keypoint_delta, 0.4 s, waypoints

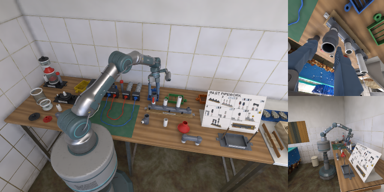R 114 833 950, 12 93 -35, 95 0 32, 52. Base. Camera 1031, 1 68 74, 100 -1 0

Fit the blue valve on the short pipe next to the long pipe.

R462479513523502499509502529 B501501500
